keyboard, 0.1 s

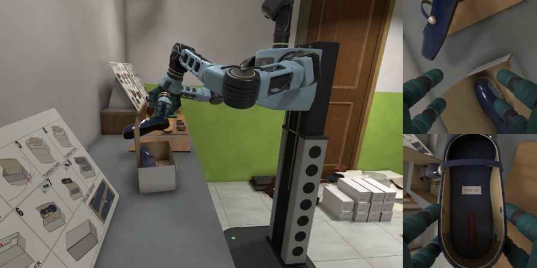R -182 246 1100, -4 62 -78, -33 73 59, 59, tips 18 -35 131, 19 40 131, -19 35 131, -19 -31 131. L -148 159 933, -37 91 17, 88 41 -25, 56, tips 19 36 131, 19 -36 131, -19 -35 131, -19 36 131. Base. Camera 381, 1 26 96, 100 -4 0

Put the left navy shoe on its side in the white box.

R> a4 r1 s1 k3 q2 l2 x15 L> a12 f2 w14 e4 j1
